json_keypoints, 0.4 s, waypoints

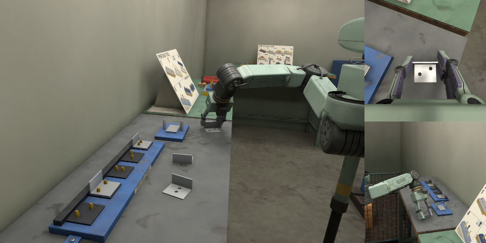R 554 -335 32, 14 -58 -80, -97 -23 0, 55. Camera 660 678 364, 1 -95 -32, -100 -2 3
{"arm": {"points": [537.4, -265.8, 128.0, 590.7, -326.7, 31.7, 517.6, -344.0, 31.5]}}

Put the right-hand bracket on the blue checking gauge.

{"arm": {"points": [545.0, -256.2, 160.1, 595.7, -316.4, 63.7, 532.5, -333.6, 63.5]}}
